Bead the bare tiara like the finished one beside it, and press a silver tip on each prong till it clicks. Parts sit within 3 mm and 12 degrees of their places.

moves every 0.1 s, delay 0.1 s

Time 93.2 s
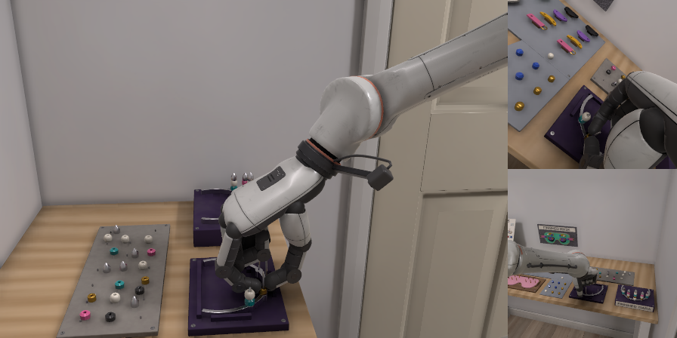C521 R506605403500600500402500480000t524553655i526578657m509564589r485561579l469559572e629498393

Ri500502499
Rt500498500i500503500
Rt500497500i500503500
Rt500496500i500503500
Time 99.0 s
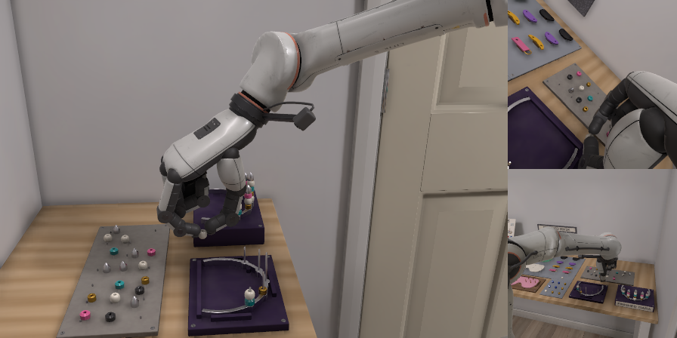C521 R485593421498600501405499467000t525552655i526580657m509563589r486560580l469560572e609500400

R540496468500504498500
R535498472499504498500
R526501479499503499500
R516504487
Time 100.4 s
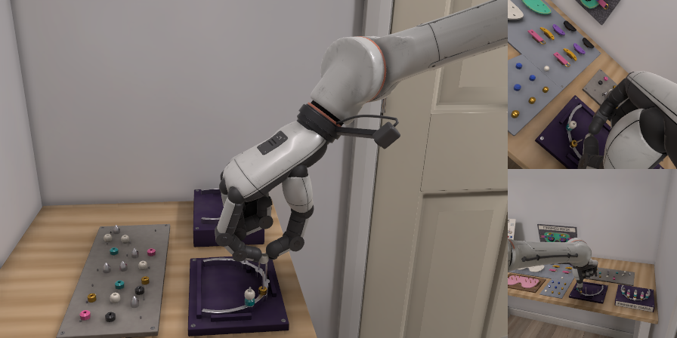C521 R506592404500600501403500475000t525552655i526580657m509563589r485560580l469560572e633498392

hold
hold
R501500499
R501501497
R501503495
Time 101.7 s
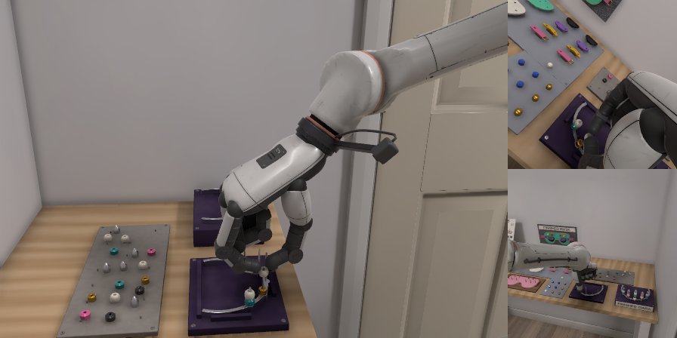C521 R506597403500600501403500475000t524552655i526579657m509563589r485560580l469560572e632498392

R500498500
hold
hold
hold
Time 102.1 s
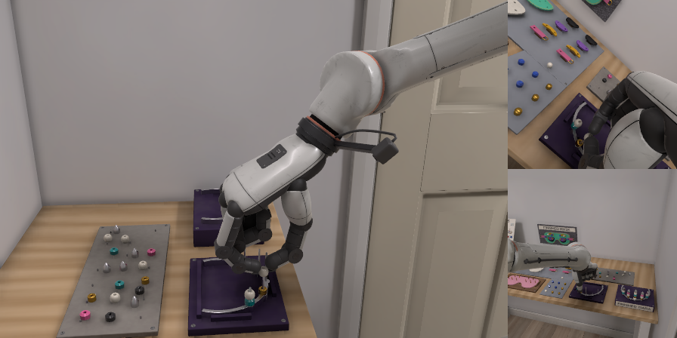C521 R506597403500600500403500475000t524552655i526579657m509563589r485560580l469560572e632498392

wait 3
R500502499
R500504499
R500505499
R500505499
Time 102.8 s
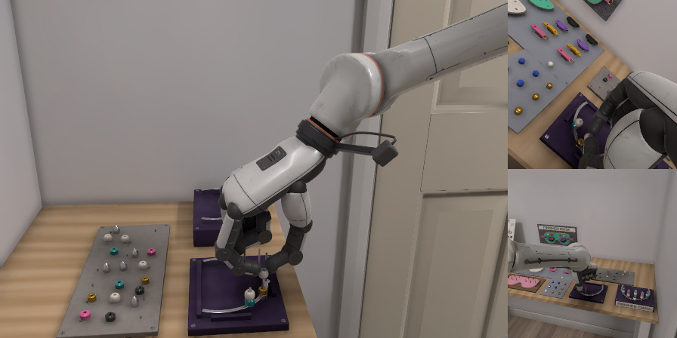C521 R506598403500600501403500475000t524552655i526579657m509563589r485560580l469560572e632498392

R501505499
R500504499
R500504499
R500505499
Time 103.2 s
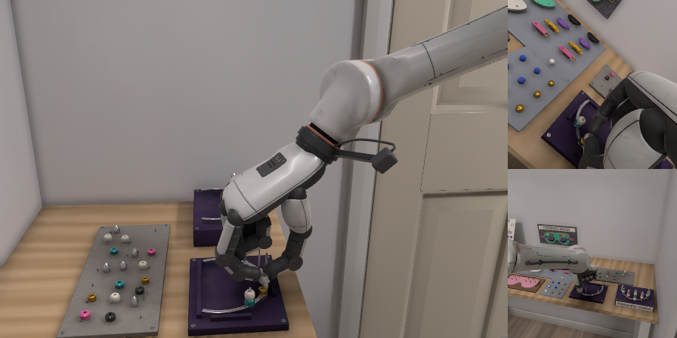C521 R506600403500600501403500475000t524552655i526579657m509563589r485560580l469560572e631498393

R500505499
R500504499t501504498i500497499
R501503499t500501500i500499500
Rt500499500i500501500
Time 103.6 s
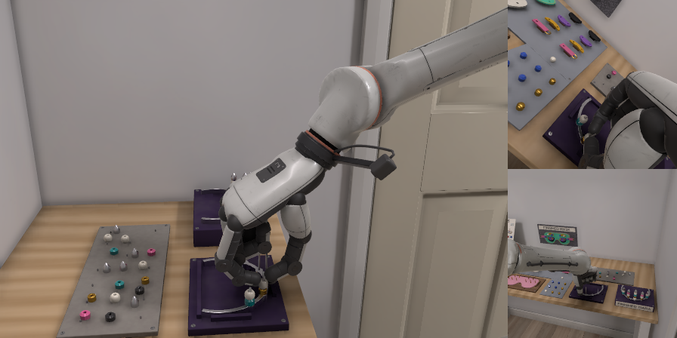C521 R506602403500600501403500475000t524552655i526579657m509563589r485560580l469560572e630498393

Rt500498500i500502500
Rt500497500i500503500
Rt500497500i500503500
Rt500499500i499503500m500499507r500497504l500500503
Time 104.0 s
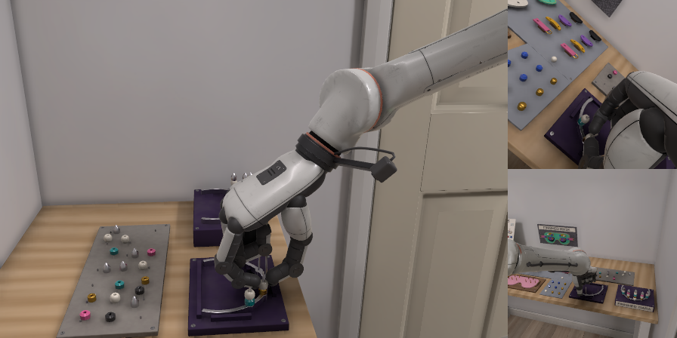C521 R506603402500600500403500475001t524550655i526581657m509563589r485560580l469560572e630498393

R500497501m500499508r500498509l501497507
R500490501m500500508r500497509l502495507
R498484500i500500499m500497506r500500504l501497507
R493481498500499500500m500498506r500500503l500500504
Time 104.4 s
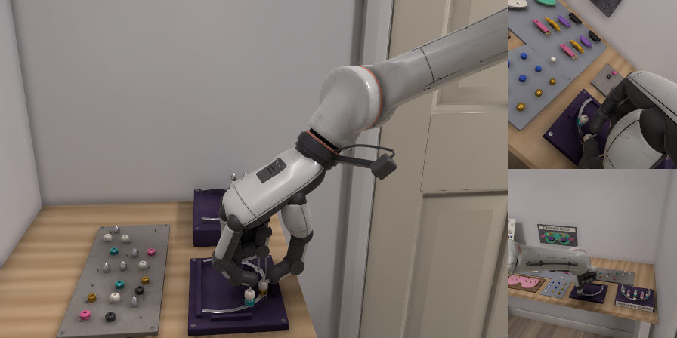C521 R506601403500600501403500475003t524549655i525584657m509562596r486557587l469557578e631498393

R483481497500498500500m500499505r500500503l500500504
R468487495500496500500
R455494493500494500500m500501502r500500503
R449500492499493500500m500501502l501500501
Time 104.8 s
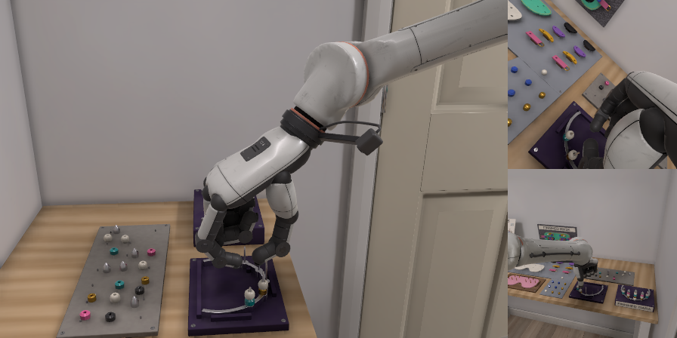C521 R498594402500600501404500472002t524549655i525584657m509560602r486557591l469556584e625498394

R447502492499493500500m500501502r500500502
R448505492499494501500m500501502
R448506491500494502500m500501502
R449509492500494502500
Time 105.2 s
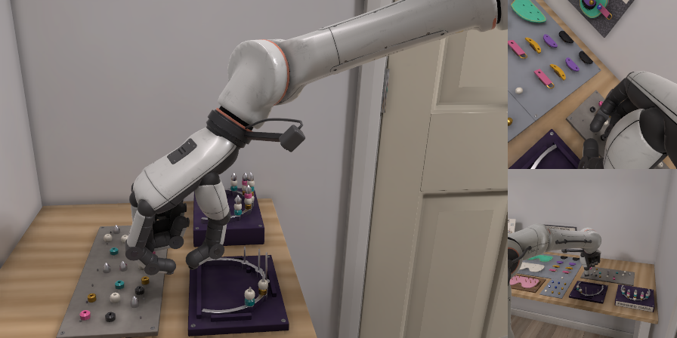C521 R476595398501600500407501462002t524549655i525584657m509561604r486557593l470556585e602501398

R449511492499494502500
R453514493499494502500
R461515494499495502500
R475515496
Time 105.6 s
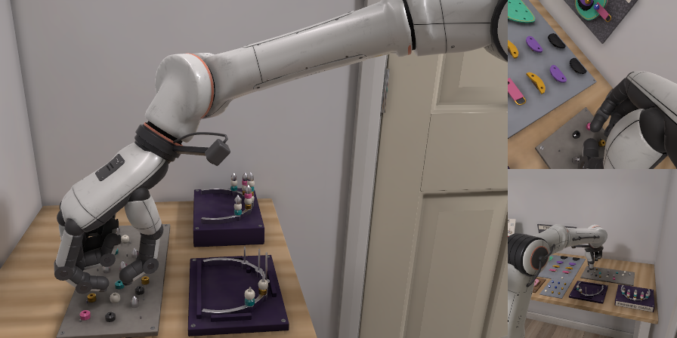C521 R454600395501600500411501454002t524549655i525584657m509561605r486557594l470556585e580511400

R488510498500499502500
R497504499
hold
R501499500
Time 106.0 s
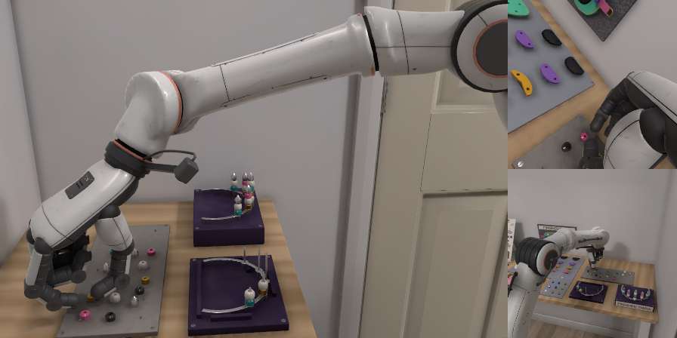C521 R446605394501600500413501451002t524549655i525584657m509561605r486557594l470556585e573516401

hold
R500501499
R499505495
R498508494
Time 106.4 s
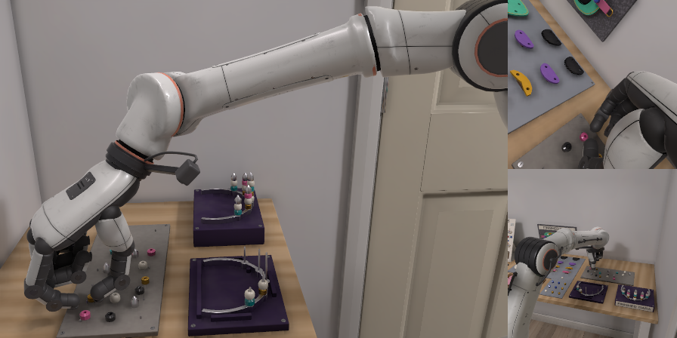C521 R446605394500600500413500451002t524549655i525584657m509561605r486557594l470556585e573516401

R499507496
R500504499t501505499i501496500
R501502500i501495500
Rt500505500
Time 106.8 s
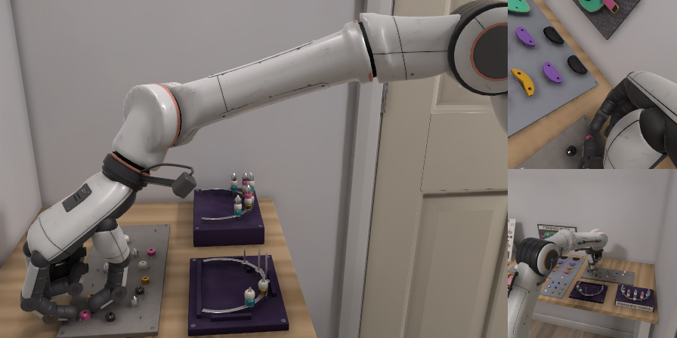C521 R445608392500600500413500451001t524550655i525584657m509561605r486557594l470556585e571517400

Rt500499500
Rt500500499i500498499m500500499r500500499l500500499
Rt501503497i501496497m500500496r500501497l500501497
Rt501505497i501495497m500499495r500500496l501500496
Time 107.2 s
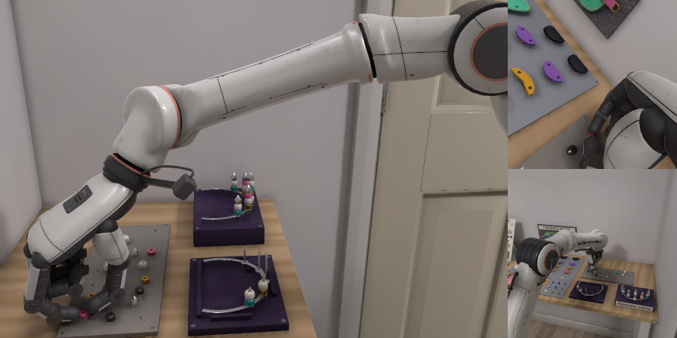C521 R445609392500600500413500451000t524552655i526580657m509561605r486557594l470556585e571517400

Rm500500495r500500496l501501496
Rt500506498m500500495r500500496l501501496
R502499500m500500495r500501496
Rm500500496r500501496l501501497
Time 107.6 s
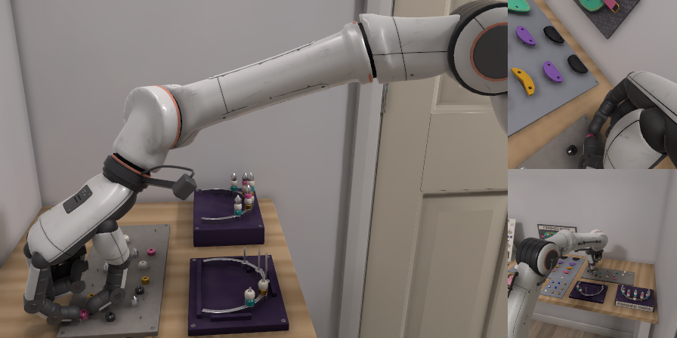C521 R445609392500600500413500451000t525552654i526580656m509561599r486557588l470557580e571517400

Rt501506497m500500496r500501496l500501497
Rm500500496r500501496l500501497
Rm500500496r500501496l500501497
R501498500
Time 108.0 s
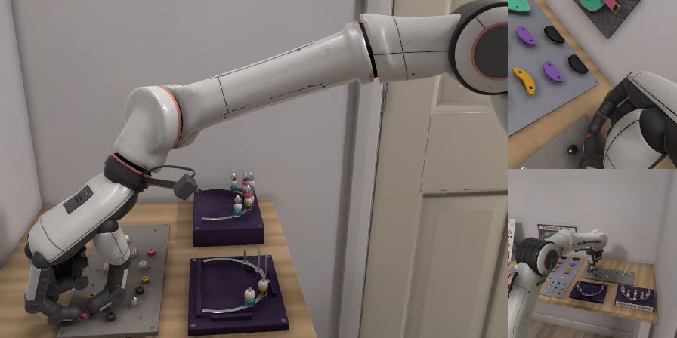C521 R446609392500600500413500451000t525552655i526580656m509561594r486558584l470558576e572517400

R501493500m500502498r499501497l500501497
R501487500
R508482502m500502498r499502499
R518480504
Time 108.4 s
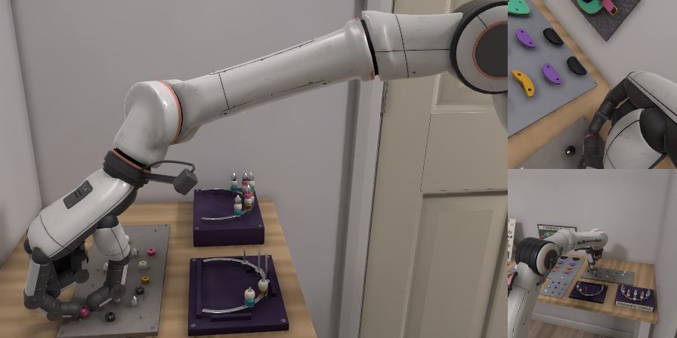C521 R446606392500600500413500451000t525552655i526580656m509563590r486559580l469559572e572517400

R531479506
R542481508
R548485509
R550488510
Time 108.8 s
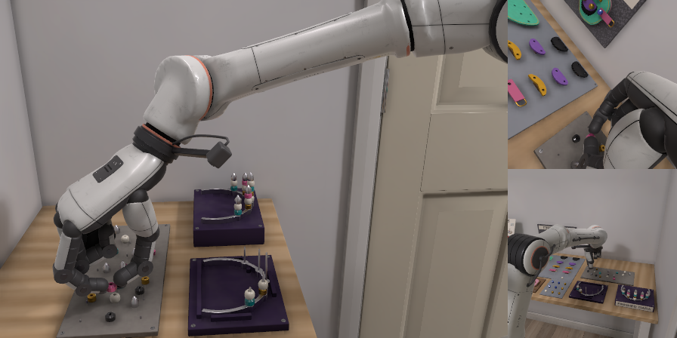C521 R455599394499600500413499451000t525552655i526580656m509564589r485560580l469559572e584509400

R550490509
R551491510
R551492510
R550494510
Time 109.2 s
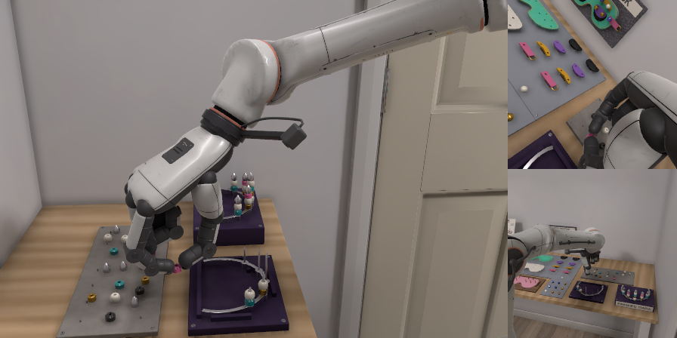C521 R479593399498600500413498452000t525552655i526580656m509564589r485560580l469559572e604501398

R548496509500499498500
R545498508
R535501506
R521504504
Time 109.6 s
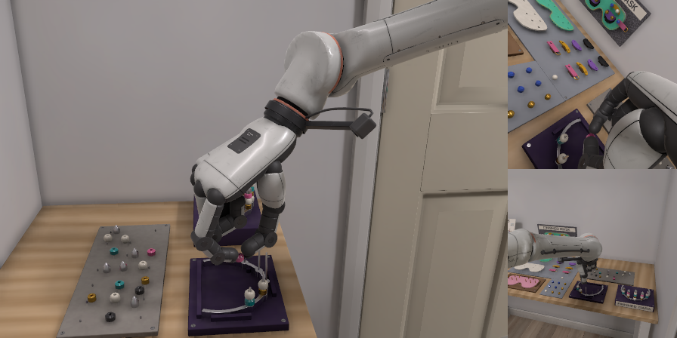C521 R500591402498600500413498451000t525552655i526580656m509564589r485560580l469559572e623498395

R509504502
R503502501
hold
R500500500
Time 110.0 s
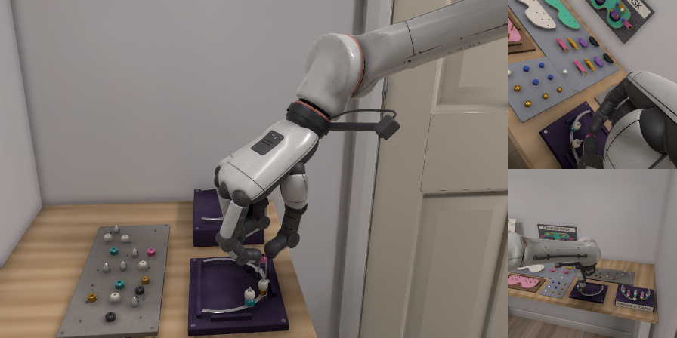C521 R506593403499600500413499451000t525552655i526580656m509564589r485560580l469559572e627497394

hold
R500499500
hold
hold
R500500500
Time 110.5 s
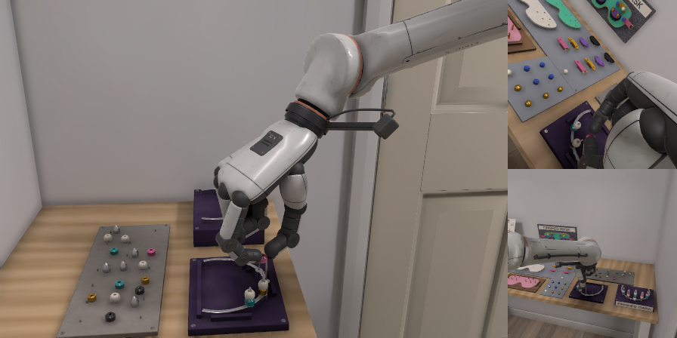C521 R506593403500600500413500451000t525552655i526580656m509564589r485560580l469559572e626497394

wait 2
R500499500
R500500499
R501502497
R502504497
R501504498
R501505499
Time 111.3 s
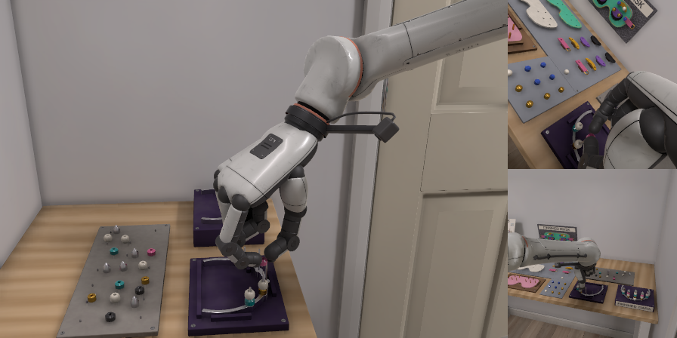C521 R506594402500600500413500451000t525552655i526580656m509564589r485560580l469559572e626497394

R501506500
R500505501
R500505501
R500505500
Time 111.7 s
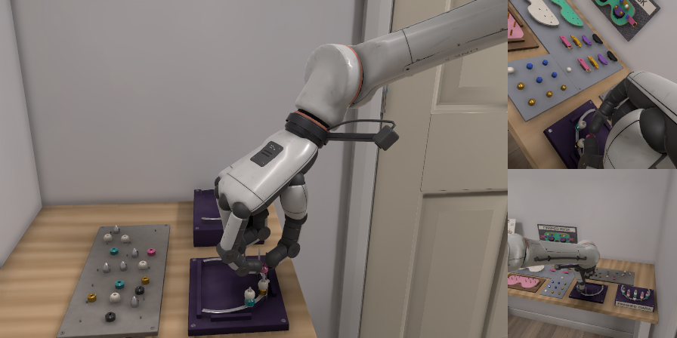C521 R506596402500600500413500451000t525552655i526580656m509564589r485560580l469559572e626498394

R500505500
R500505500
R500505500
R500505500t500503498i500498499
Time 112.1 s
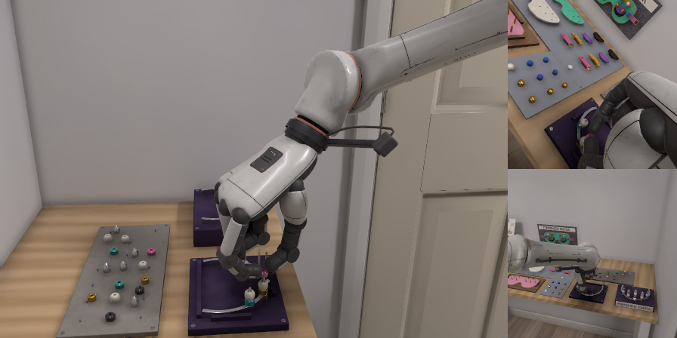C521 R506598402500600500413500451000t525552654i526580656m509564589r485560580l469559572e625498394

Rt500501500i500500501
R500501500t500499500i500501500
Rt500498500i500502500
Rt500497500i500503500
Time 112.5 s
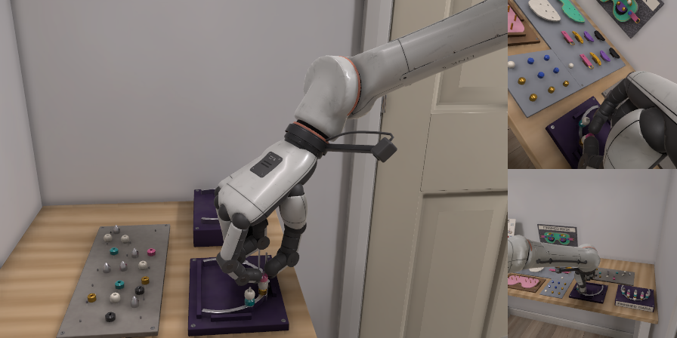C521 R506600403500600500413500451000t525552655i526580657m509564589r485560580l469559572e624498394

Rt500498500m500499504r500499502l500499502
Ri499502500m500498509r500498506l501496504
R501496500m500497511r500499505l500498506
R501489500m500499510r500498509l501499504
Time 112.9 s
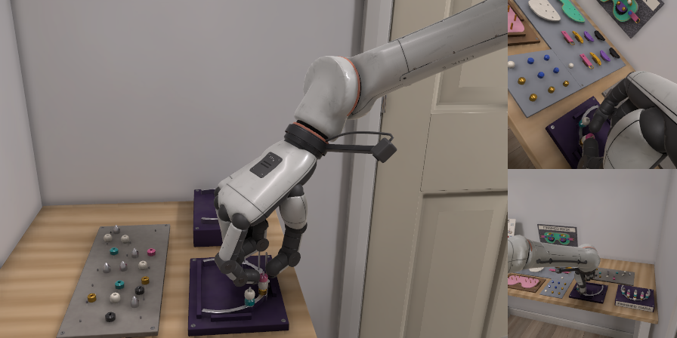C521 R506600403500600500413500451002t525549655i526583657m509563591r486560581l469559573e624498394

R495481504m500500507l501499508
R485476511m500500503r500499507l501499506
R474477519m499501503r500500503l501499505
R465484526500499499500r500500502
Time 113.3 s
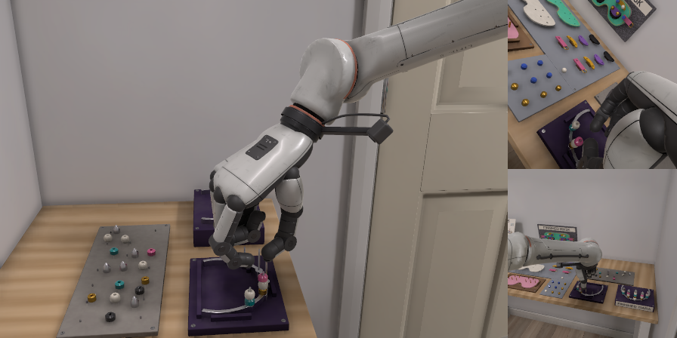C521 R503593405500600500413500451002t525549655i525584657m509561603r486557592l469555583e624498395

R460491530
R457496532500499500500
R458500531500499501500
R458503532500499501500
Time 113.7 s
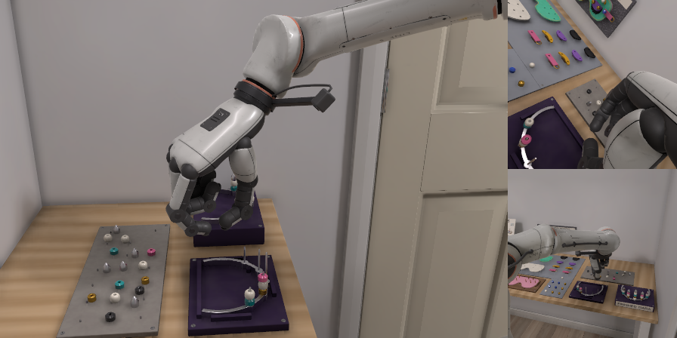C521 R486588417501600500414501449002t525549655i525585657m509562605r486557594l470555584e606500402

R459505531500499501500
R459507530
R460510529501499502500
R460513529
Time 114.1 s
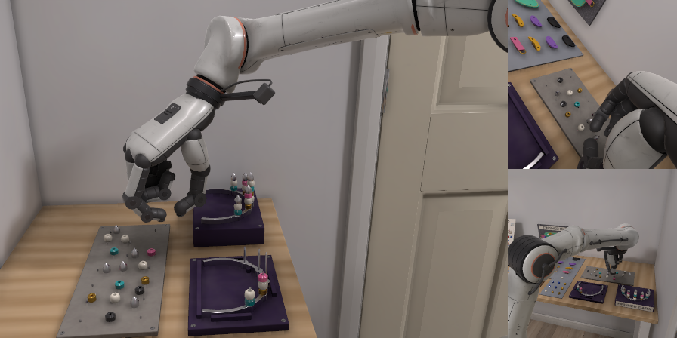C521 R468590431502600499415501448002t525549655i525585657m509562605r486557594l470555584e586510412

R462518528i501499500
R467523525500499502500
R475523518
R487519510
